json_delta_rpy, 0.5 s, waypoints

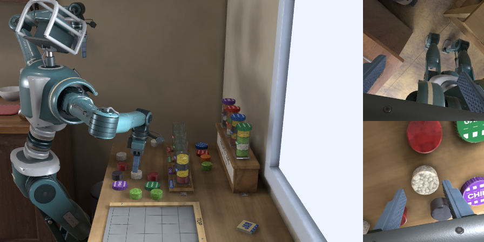R 251 -338 50, -10 8 -99, -56 -83 -1, 56. L 241 258 414, 0 0 -100, 0 -100 0, 110. Base. Camera -446 -1796 761, 50 81 -31, 85 -52 2

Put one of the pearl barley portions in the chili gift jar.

{"right": {"position": {"x": 0.2, "y": -4.2, "z": -20.0}, "rotation": {"roll": 0.0, "pitch": -0.1, "yaw": 0.0}}}
